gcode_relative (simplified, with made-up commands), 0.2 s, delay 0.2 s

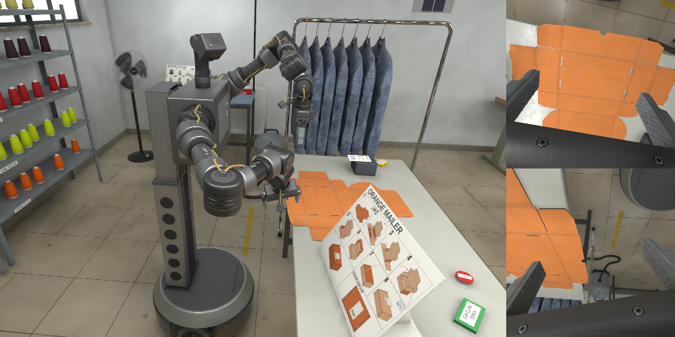R 395 -260 144, 6 51 -86, -96 -21 -19, 110. L 456 -41 332, 0 0 -100, 0 100 0, 110. Base. Camera 377 -1264 795, -8 89 -45, 99 10 2

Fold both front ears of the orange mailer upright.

T1 G91 G1 X4.1 Y14.3 Z2.8 A-6.3 B-6.0 C13.9 S110.0
